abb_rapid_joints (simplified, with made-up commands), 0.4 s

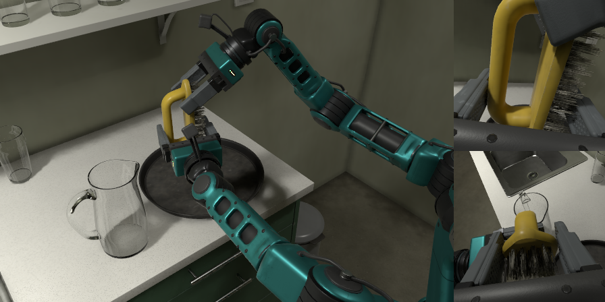R joints 95 39 -42 76 -107 87 6, 611 -246 363, 72 35 -59, 43 -90 -1, 62. L joints 106 -9 -111 49 -114 -13 52, 618 -253 284, 44 -90 4, -90 -44 2, 87. Torso joints 168. Camera 428 515 805, 10 -80 -60, -99 -12 0
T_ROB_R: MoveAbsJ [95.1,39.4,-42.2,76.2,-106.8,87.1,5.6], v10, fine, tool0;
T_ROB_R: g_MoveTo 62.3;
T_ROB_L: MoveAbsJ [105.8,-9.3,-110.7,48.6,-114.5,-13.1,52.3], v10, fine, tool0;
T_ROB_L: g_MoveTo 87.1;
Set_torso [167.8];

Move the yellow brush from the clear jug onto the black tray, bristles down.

T_ROB_R: MoveAbsJ [95.1,39.4,-42.2,76.3,-106.8,87.0,5.6], v10, fine, tool0;
T_ROB_R: g_MoveTo 86.3;
T_ROB_L: MoveAbsJ [105.8,-9.2,-110.6,48.7,-114.4,-13.1,52.3], v10, fine, tool0;
T_ROB_L: g_MoveTo 77.4;
